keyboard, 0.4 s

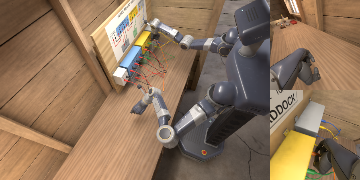R 26 858 1189, -42 91 -6, 52 29 80, 0, tips 11 40 105, 18 60 109, 7 45 63, -11 44 56, -23 42 51. L -149 932 491, -32 90 30, 69 0 72, 10, tips 18 -29 106, 17 -65 108, 7 -43 74, -10 -40 66, -21 -39 59. Base. Camera 1047, -13 81 58, 99 16 0

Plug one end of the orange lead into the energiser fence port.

R> f4
